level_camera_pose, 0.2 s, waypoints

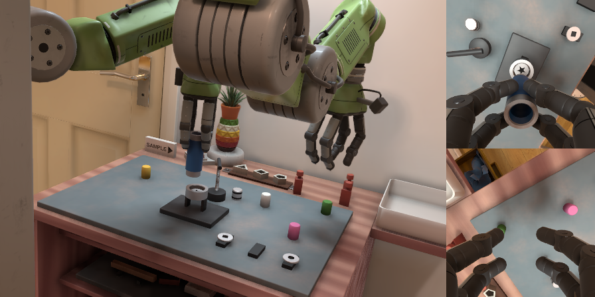R 238 280 873, 0 100 0, -79 0 -62, 33, tips 18 -25 147, 18 25 147, -18 25 147, -18 -25 147. L -22 272 863, -1 100 0, -7 0 -100, 4, tips 19 10 146, 18 -10 145, -18 -10 145, -18 11 145. Base. Camera 429, 3 31 95, 99 -10 0
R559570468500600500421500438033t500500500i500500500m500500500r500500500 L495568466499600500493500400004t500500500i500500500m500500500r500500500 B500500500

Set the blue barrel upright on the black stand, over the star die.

L497569465500600500502500400000t499492496i500512495m500511495r500488495
